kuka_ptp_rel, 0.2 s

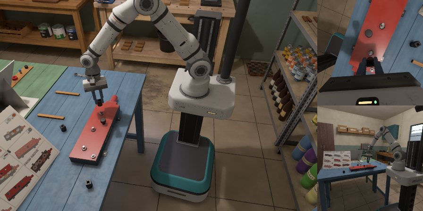R joints 68 34 106 18 45 64, 293 -455 118, 18 13 -97, 56 -83 -1, 21. Torso joints 551. Base. Camera 1042 67 898, -70 -19 -68, -27 96 1

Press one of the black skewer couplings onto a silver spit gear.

PTP_REL {A1 -0.25, A2 1.52, A3 -0.02, A4 0.66, A5 -1.59, A6 -0.14}
GRIP(9.0)
